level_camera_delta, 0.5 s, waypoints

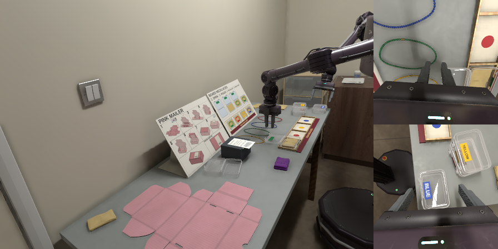R 880 522 1562, -39 86 -33, -77 -10 64, 102. L 424 543 1247, 0 100 0, 72 0 -69, 24. Base. Camera 605, -4 36 93, 99 11 0

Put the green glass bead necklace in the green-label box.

R500500500 L503549503500496500500 B500500500
